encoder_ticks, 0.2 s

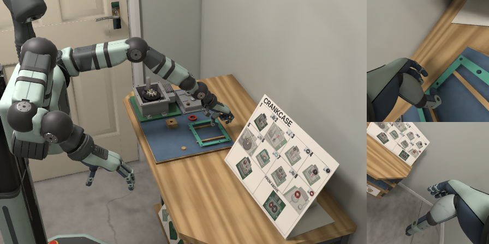R joints 165 0 -88 104 -77 -36 -18, 316 -465 405, 0 0 -100, 100 0 0, 81, tips 13 -10 103, 18 89 104, 3 90 105, -11 90 102. L joints 106 2 3 61 11 -9 7, 690 241 40, 0 0 -100, -97 -25 0, 19, tips 13 -18 91, 14 -61 91, 5 -37 62, -8 -34 56. Torso joints 734. Base. Camera 442 -1319 1190, 5 81 -58, 100 -6 0
3930,2049,1051,3233,1174,1634,1847,81,13,-10,103,18,89,104,3,90,105,-11,90,102,3259,2072,2083,2739,2174,1946,2128,19,13,-18,91,14,-61,91,5,-37,62,-8,-34,56,734,0,0,2048

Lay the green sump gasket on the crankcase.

3930,2049,1051,3233,1174,1634,1848,81,13,-10,103,18,89,104,3,90,105,-11,90,102,3250,2072,2082,2731,2173,1948,2128,19,13,-18,91,14,-61,91,5,-36,63,-8,-34,56,734,0,0,2048
